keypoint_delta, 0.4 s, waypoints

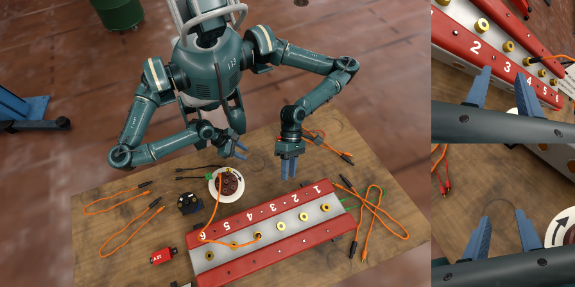R 63 778 322, 69 70 -17, -18 -6 -98, 35. L 205 695 202, -3 61 -79, -76 -53 -38, 33. Base. Camera 1711, -6 90 43, 100 7 0

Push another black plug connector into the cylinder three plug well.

R500500500 L535520536543489490506508511
